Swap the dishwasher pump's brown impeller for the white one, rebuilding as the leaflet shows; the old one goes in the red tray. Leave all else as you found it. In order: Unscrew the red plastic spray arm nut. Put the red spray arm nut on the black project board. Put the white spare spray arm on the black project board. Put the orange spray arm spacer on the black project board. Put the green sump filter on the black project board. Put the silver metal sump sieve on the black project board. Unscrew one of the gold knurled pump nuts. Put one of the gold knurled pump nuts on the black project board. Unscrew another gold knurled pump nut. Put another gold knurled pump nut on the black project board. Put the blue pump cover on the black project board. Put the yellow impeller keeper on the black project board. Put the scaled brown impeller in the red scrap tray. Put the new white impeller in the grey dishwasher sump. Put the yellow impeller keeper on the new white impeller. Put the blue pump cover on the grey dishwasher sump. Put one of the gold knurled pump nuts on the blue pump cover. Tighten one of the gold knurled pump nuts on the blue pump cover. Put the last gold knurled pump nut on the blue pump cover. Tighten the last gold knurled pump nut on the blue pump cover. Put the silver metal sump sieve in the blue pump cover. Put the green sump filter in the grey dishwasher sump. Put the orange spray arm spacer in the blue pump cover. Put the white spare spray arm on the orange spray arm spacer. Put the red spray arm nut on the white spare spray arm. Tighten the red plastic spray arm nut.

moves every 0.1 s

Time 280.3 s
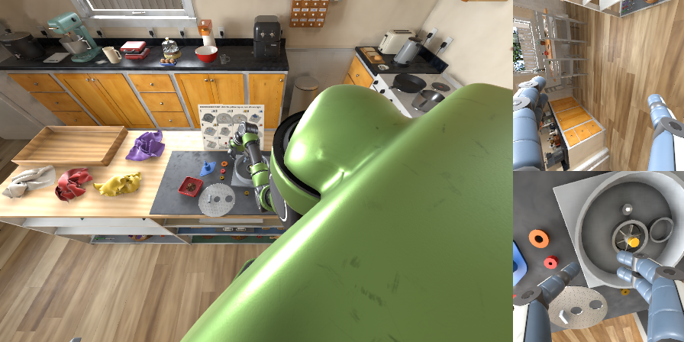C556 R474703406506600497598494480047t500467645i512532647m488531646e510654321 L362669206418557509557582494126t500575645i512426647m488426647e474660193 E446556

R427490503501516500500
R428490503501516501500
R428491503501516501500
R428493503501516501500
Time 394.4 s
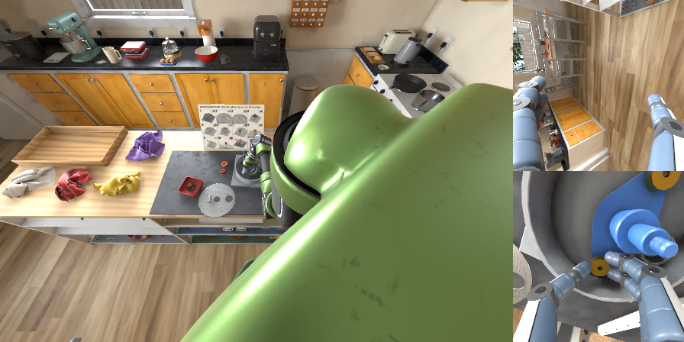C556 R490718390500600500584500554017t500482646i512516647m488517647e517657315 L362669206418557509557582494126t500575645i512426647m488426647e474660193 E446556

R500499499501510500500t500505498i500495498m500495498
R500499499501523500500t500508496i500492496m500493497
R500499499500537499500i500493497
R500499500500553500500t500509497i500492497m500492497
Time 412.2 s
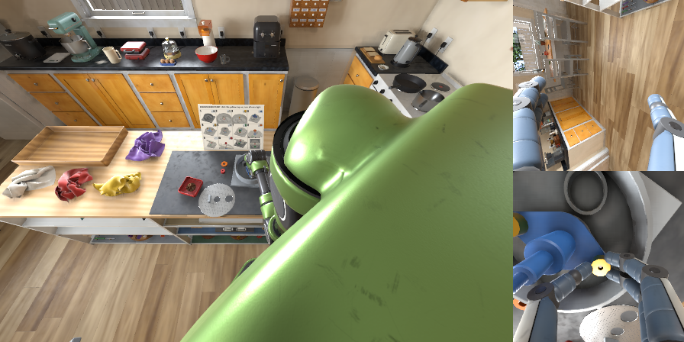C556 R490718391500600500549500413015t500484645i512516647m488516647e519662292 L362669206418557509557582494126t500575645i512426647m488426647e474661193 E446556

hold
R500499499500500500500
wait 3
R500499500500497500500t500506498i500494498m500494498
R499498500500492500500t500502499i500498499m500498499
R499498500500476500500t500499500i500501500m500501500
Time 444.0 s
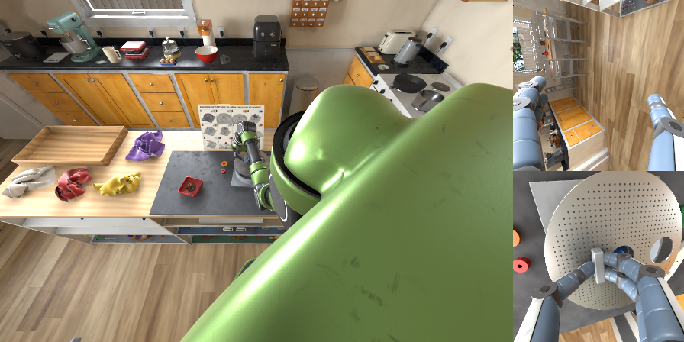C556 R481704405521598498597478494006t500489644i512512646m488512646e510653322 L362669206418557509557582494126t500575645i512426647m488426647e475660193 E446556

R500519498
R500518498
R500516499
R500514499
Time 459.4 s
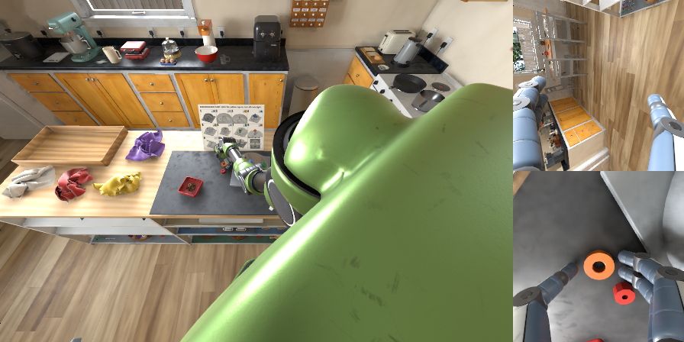C556 R445729418500600500581500442051t500465646i512533647m488533647e496644334 L362669206418557509557582494126t500575645i512426647m488426647e475660193 E446556

R500499499t500504500i500496500m500496500
Rt500512500i500488500m500488500
Rt500512500i500488500m500488500
Rt500505500i500496500m500496500
Rt500504499i500498499m500497499
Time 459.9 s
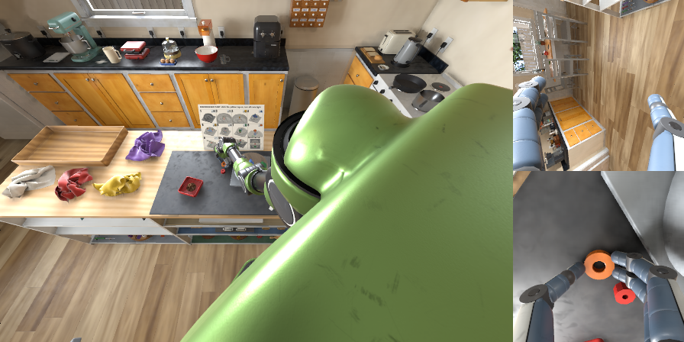C556 R445729418500600500581500442033t500474646i512524647m488525647e496644335 L362669206418557509557582494126t500575645i512426647m488426647e475660193 E446556

Rt500507497i500495498m500495498
Rt500508497i500493498m500493498
hold
R501498499t500508498i500493498
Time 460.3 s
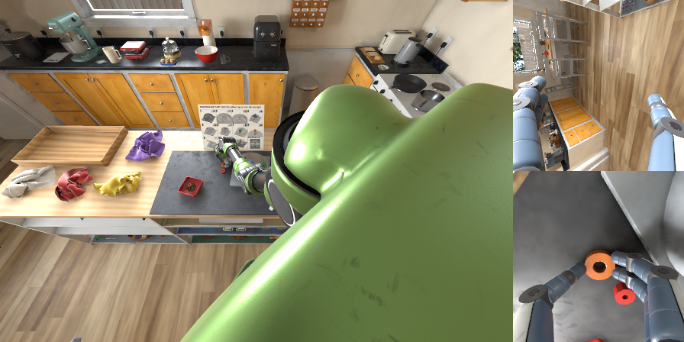C556 R445729418500600500581500442031t500476645i512524646m488524646e496644334 L362669206418557509557582494126t500575645i512426647m488426647e475660193 E446556

R501492499m500493498
R501483499500499500500
R506470498500495500500
R513459495500491500500
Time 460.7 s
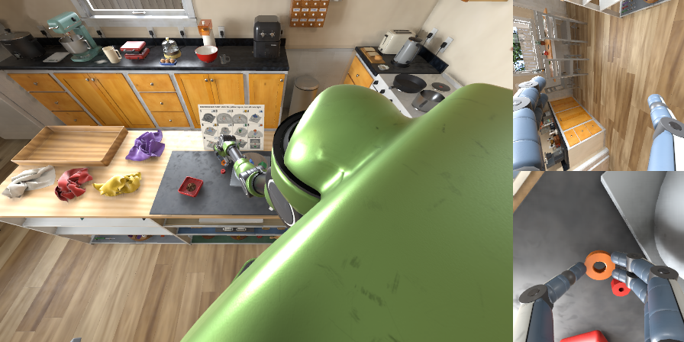C556 R446725418500600500582500443031t500476645i512524646m488524646e497645333 L362669206418557509557582494126t500575645i512426647m488426647e475660192 E446556

R526453491500487500500
R539453488500484500500
R549457485499482500500
R554460484499482500500
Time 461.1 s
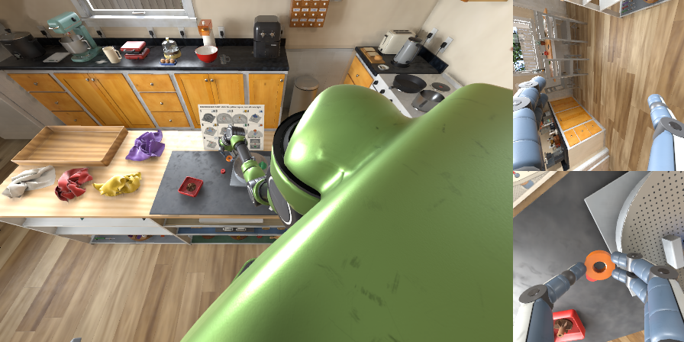C556 R458709414500600501591500459031t500476645i512524646m488524646e504651326 L362669206418557509557582494126t500575645i512426647m488426647e475660193 E446556

R556463483499482500500
R557465483500482500500
R558467483500482500500
R558470483499483499500
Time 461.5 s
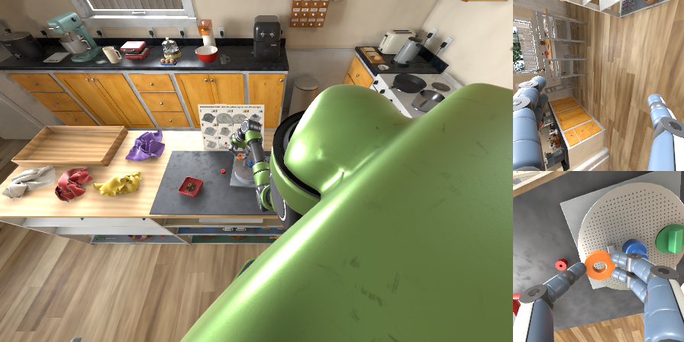C556 R476697409499600501598501478031t500476645i512524646m488524646e512654321 L362669206418557509557582494126t500575645i512426647m488426647e475660193 E446556

R552477485499485499500
R544487487499487499500
R530499491499491500500
R517508495499494500500
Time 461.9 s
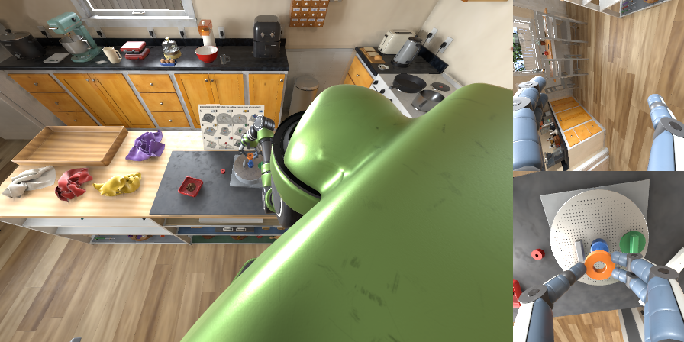C556 R490694405500600501600500492031t500476645i512524646m488524646e516655319 L362669206418557509557582494126t500575645i512426647m488426647e474660193 E446556

R507509497
R503506498
hold
hold
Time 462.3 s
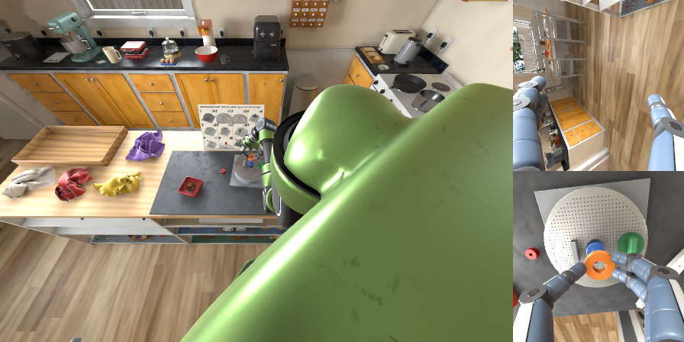C556 R491696405500600500600500494031t500476645i512524646m488524646e517656319 L362669206418557509557582494126t500575645i512426647m488426647e474660193 E446556

hold
R497503499499500499500
R494506499
R493511499
R496513499499500500500
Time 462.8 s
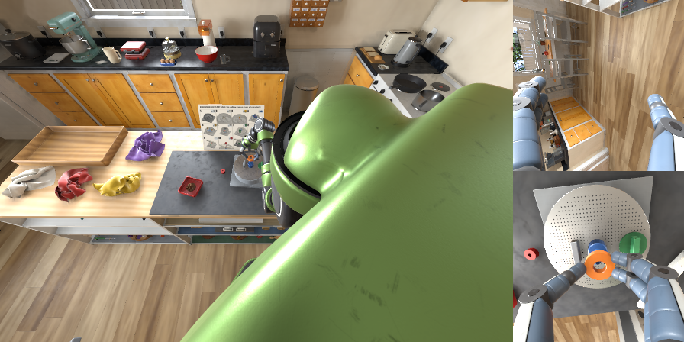C556 R489698405501600499600499494031t500476645i512524646m488524646e517655320 L362669206418557509557582494126t500575645i512426647m488426647e474660193 E446556

R499515499
R500516499
R501516498
R500516498
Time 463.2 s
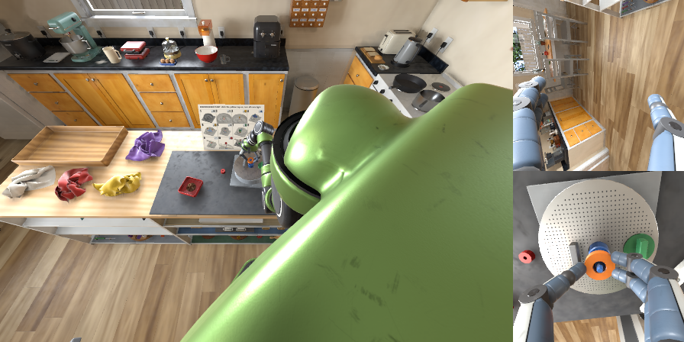C556 R489703405501600498600499494031t500476645i512524646m488524646e517655319 L362669206418557509557582494126t500575645i512426647m488426647e475660193 E446556

R500514499
R500512499
hold
hold
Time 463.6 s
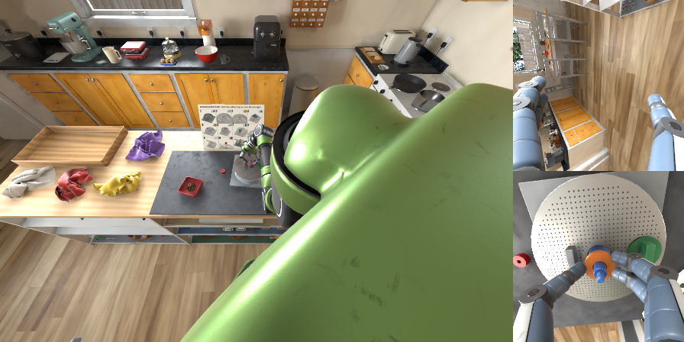C556 R489708405501600498600499494031t500476645i512524646m488524646e517656319 L362669206418557509557582494126t500575645i512426647m488426647e474660193 E446556

hold
hold
Rt500504499i500497499m500497499
Rt500501500i500500501m500499500
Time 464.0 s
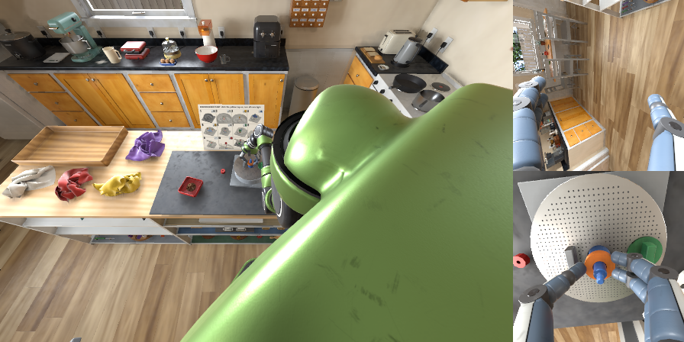C556 R489708405501600498600499494031t500476645i512524646m488524646e517656319 L362669206418557509557582494126t500575645i512426647m488426647e474660193 E446556

Rt500498500i500501500m500501500
Rt500497500i500503500m500503500
Rt500496500i500504500m500504500
Rt500492500i500508500m500508500
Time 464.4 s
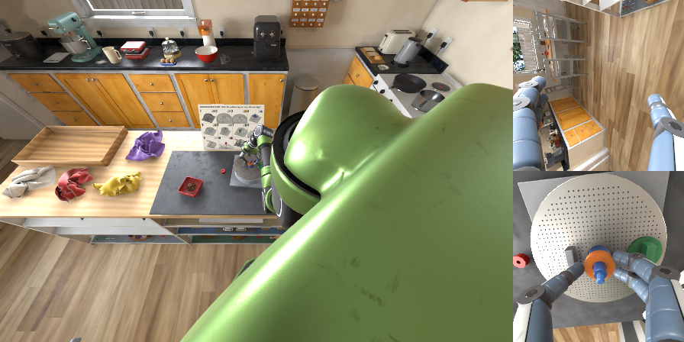C556 R489708405501600498600499494037t500473645i512527646m488527646e517656319 L362669206418557509557582494126t500575645i512426647m488426647e474660193 E446556

Rt500491500i500509500m500508500
hold
Rm500504500
hold
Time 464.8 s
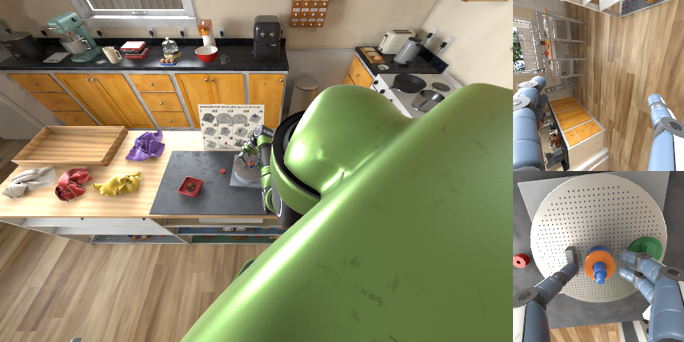C556 R489708405500600498600499494053t500464645i512535646m488535646e517656319 L362669206418557509557582494126t500575645i512426647m488426647e474660193 E446556

hold
R500498499
R500493499
R500486499
R503476497500502500500
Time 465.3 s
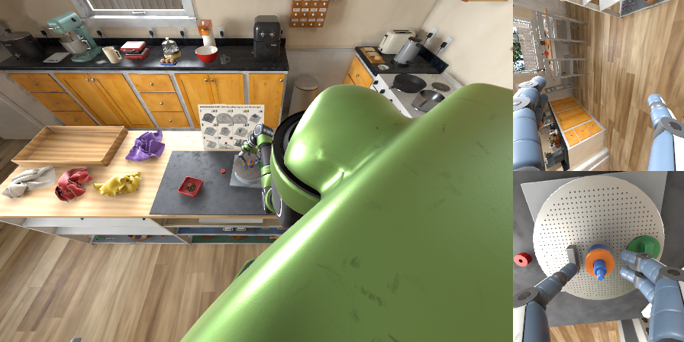C556 R489706405501600498600499494055t500464645i512536646m488536646e517656319 L362669206418557509557582494126t500575645i512426647m488426647e475660193 E446556

R508468494501505500500
R518469486500509499500
R531478477500511499500
R542490469500513499500
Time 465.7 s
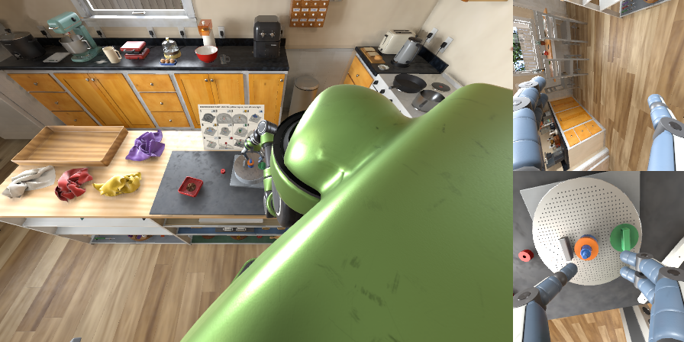C556 R496697400501600499599499484055t500464645i512536646m488536646e518657315 L362669206418557509557582494126t500575645i512426647m488426647e475660193 E446556

R549501464500514500500
R553508462500514500500
R553513462500514499500
R553516462500515499500
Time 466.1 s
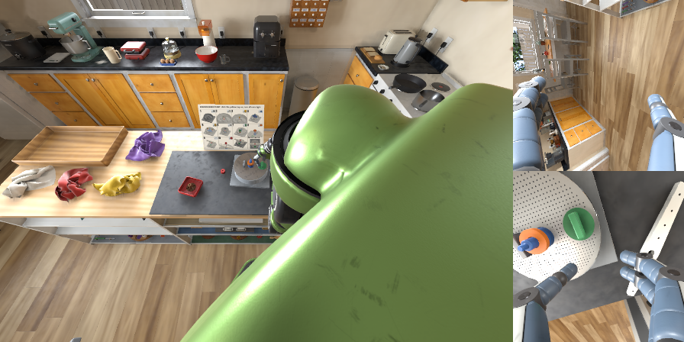C556 R512699389501600499595499469055t500464645i512536646m488536646e522661301 L362669206418557509557582494126t500575645i512426647m488426647e474660193 E446556

R552519462500515499500
R552521462500515499500
R551524463500514498500
R546529466500514498500
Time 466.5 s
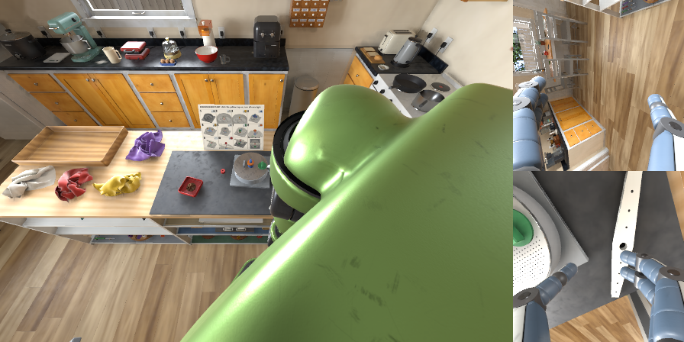C556 R529707377501600499588498453055t500464645i512536646m488536646e522662288 L362669206418557509557582494126t500575645i512426647m488426647e474661193 E446556

R539534472500513498500
R527536480500511499500
R516532488500508499500
R507523495
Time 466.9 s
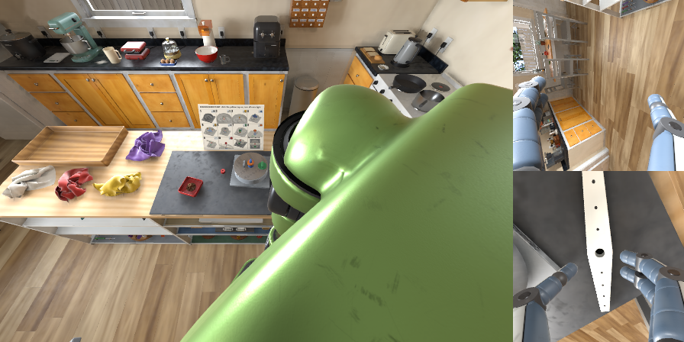C556 R538718371502600499582498443055t500464645i512536646m488536646e519662282 L362669206418557509557582494126t500575645i512426647m488426647e474661193 E446556

R502513498
hold
R500501499
hold
hold
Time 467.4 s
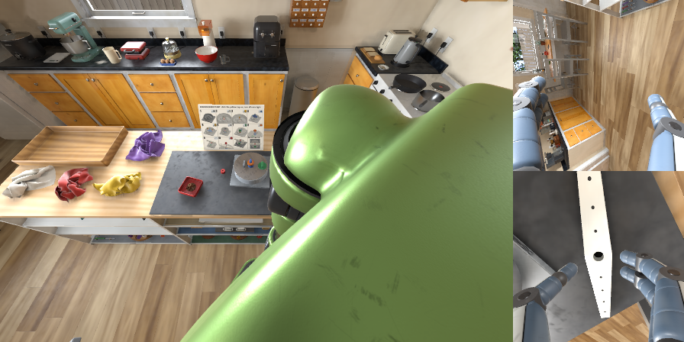C556 R538720370502600499582497442055t500464645i512536646m488536646e519662281 L362669206418557509557582494126t500575645i512426647m488426647e474661193 E446556

R500505500
R500511501500499500500
R500518501
R500521501
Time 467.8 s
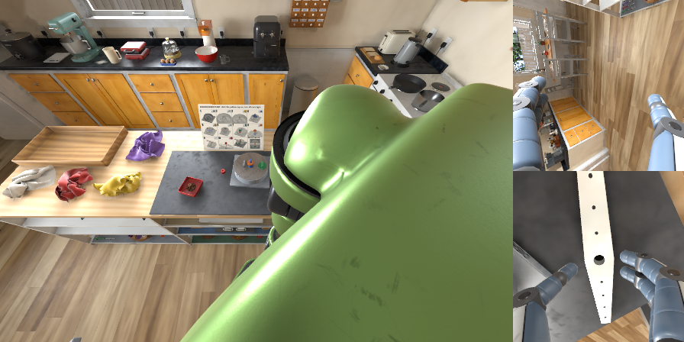C556 R538724371502600498582497443055t500464645i512536646m488536646e520662282 L362669206418557509557582494126t500575645i512426647m488426647e474661193 E446556

R500519500500499500500
R500514499
R500508499
hold
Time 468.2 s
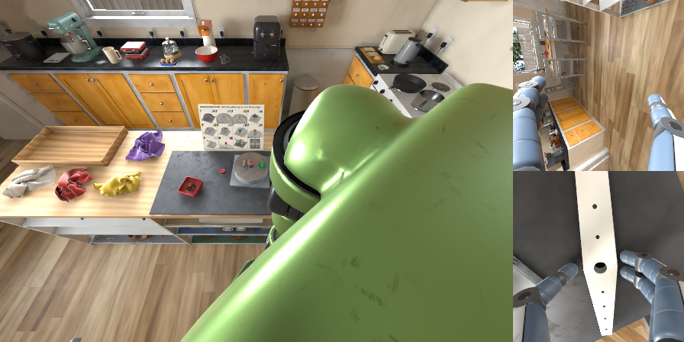C556 R538729371502600498582497443055t500464645i512536646m488536646e520662282 L362669206418557509557582494126t500575645i512426647m488426647e474661193 E446556

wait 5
R500500500
hold
hold
hold
Rt500504500i500496500m500496500
Rt500511500i500488500m500488500
